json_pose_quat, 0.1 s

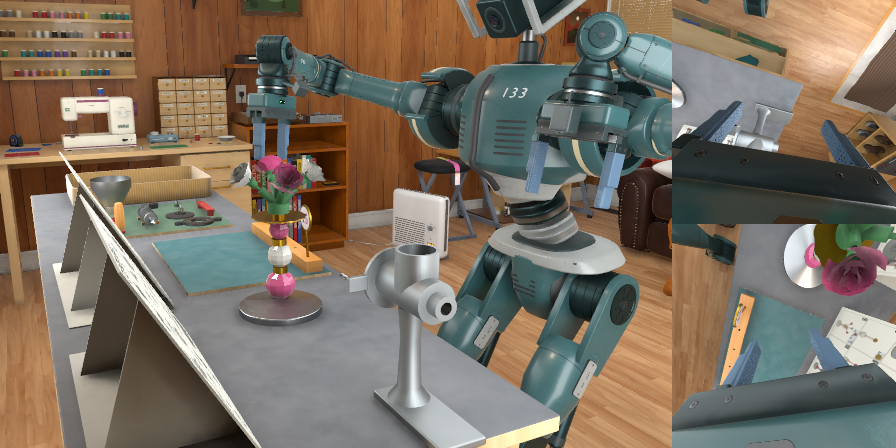R 446 -295 277, 9 7 -99, 87 48 11, 69. L 289 329 289, 20 0 -98, 0 100 0, 110. Base. Camera 1013 921 467, -50 -83 -25, -86 51 0
{"right": {"position": [0.446, -0.295, 0.277], "rotation": [0.022, 0.507, 0.860, 0.052], "gripper": 0.069}, "left": {"position": [0.289, 0.329, 0.289], "rotation": [0.101, 0.001, 0.995, 0.000], "gripper": 0.110}, "base": [0.000, 0.000, 0.000]}

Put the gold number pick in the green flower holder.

{"right": {"position": [0.394, -0.308, 0.244], "rotation": [0.012, 0.646, 0.763, 0.020]}}
